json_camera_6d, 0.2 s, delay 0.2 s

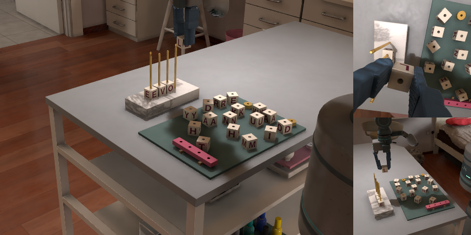R 33 -219 1397, -2 88 47, 56 40 -73, 30. Base. Camera 679, 2 -88 -47
{"arm": {"position": [0.033, -0.219, 1.397], "rotation": [0.827, -0.245, 0.505, 0.561, 0.397, -0.727], "gripper": 0.030}, "base": [0.000, 0.000, 0.000]}

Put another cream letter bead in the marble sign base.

{"arm": {"position": [0.013, -0.248, 1.446], "rotation": [0.717, -0.316, 0.621, 0.697, 0.352, -0.625], "gripper": 0.028}, "base": [0.000, 0.000, 0.000]}
